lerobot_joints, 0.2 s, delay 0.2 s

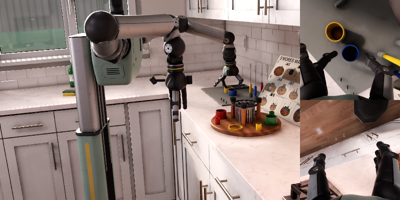R joints 157 74 -146 140 -85 17 59, 338 -358 193, 0 0 -100, 0 100 0, 126, tips 0 -75 145, 23 74 147, 0 74 147, -23 74 147. L joints 102 53 -125 71 -69 -2 -94, 593 552 65, 9 28 -96, 92 -39 -3, 65, tips 0 42 145, 23 -103 129, 0 -40 146, -23 -102 129. Torso joints 823. Base. Camera 455 -1612 573, -16 95 -26, 99 15 -7
{"right_j1.pos": 156.6, "right_j2.pos": 74.0, "right_j3.pos": -146.1, "right_j4.pos": 140.2, "right_j5.pos": -84.7, "right_j6.pos": 16.7, "right_j7.pos": 58.8, "right_grip.pos": 100, "right_thumb_x.pos": 0.0, "right_thumb_y.pos": -75.3, "right_thumb_z.pos": 145.1, "right_index_x.pos": 23.0, "right_index_y.pos": 73.7, "right_index_z.pos": 146.7, "right_middle_x.pos": 0.0, "right_middle_y.pos": 73.7, "right_middle_z.pos": 146.7, "right_ring_x.pos": -23.0, "right_ring_y.pos": 73.7, "right_ring_z.pos": 146.7, "left_j1.pos": 102.4, "left_j2.pos": 53.1, "left_j3.pos": -124.9, "left_j4.pos": 71.4, "left_j5.pos": -68.7, "left_j6.pos": -2.3, "left_j7.pos": -94.3, "left_grip.pos": 51, "left_thumb_x.pos": 0.0, "left_thumb_y.pos": 42.2, "left_thumb_z.pos": 144.7, "left_index_x.pos": 23.0, "left_index_y.pos": -102.5, "left_index_z.pos": 129.0, "left_middle_x.pos": 0.0, "left_middle_y.pos": -40.3, "left_middle_z.pos": 146.4, "left_ring_x.pos": -23.0, "left_ring_y.pos": -102.1, "left_ring_z.pos": 129.3, "t1.pos": 823.4, "forward.pos": 0.0, "left.pos": 0.0, "turn_left.pos": 0.0}

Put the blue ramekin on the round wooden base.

{"right_j1.pos": 156.4, "right_j2.pos": 74.1, "right_j3.pos": -146.2, "right_j4.pos": 140.3, "right_j5.pos": -84.5, "right_j6.pos": 16.3, "right_j7.pos": 58.8, "right_grip.pos": 100, "right_thumb_x.pos": 0.0, "right_thumb_y.pos": -75.3, "right_thumb_z.pos": 145.1, "right_index_x.pos": 23.0, "right_index_y.pos": 73.6, "right_index_z.pos": 146.8, "right_middle_x.pos": 0.0, "right_middle_y.pos": 73.6, "right_middle_z.pos": 146.8, "right_ring_x.pos": -23.0, "right_ring_y.pos": 73.6, "right_ring_z.pos": 146.8, "left_j1.pos": 97.8, "left_j2.pos": 52.9, "left_j3.pos": -121.8, "left_j4.pos": 69.7, "left_j5.pos": -67.3, "left_j6.pos": -4.1, "left_j7.pos": -95.1, "left_grip.pos": 52, "left_thumb_x.pos": 0.0, "left_thumb_y.pos": 42.6, "left_thumb_z.pos": 144.7, "left_index_x.pos": 23.0, "left_index_y.pos": -102.6, "left_index_z.pos": 128.9, "left_middle_x.pos": 0.0, "left_middle_y.pos": -41.4, "left_middle_z.pos": 146.4, "left_ring_x.pos": -23.0, "left_ring_y.pos": -101.8, "left_ring_z.pos": 129.4, "t1.pos": 825.6, "forward.pos": 0.0, "left.pos": 0.0, "turn_left.pos": 0.0}
